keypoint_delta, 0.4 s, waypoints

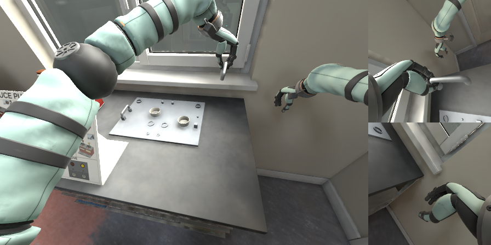R 389 379 482, 4 100 1, -5 -1 100, 27, tips 13 19 104, 20 59 105, 5 59 105. L 120 186 464, 1 100 5, -93 2 -36, 1, tips 12 -32 104, 20 -49 105, 5 -42 103. Base. Head 13 31. Camera 484, -3 68 73, 100 5 0

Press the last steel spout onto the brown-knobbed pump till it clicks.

R500509500501500495501500504t500500500i500500500m500500500 L554450445505500502496500500t503492498i498507498m500500500
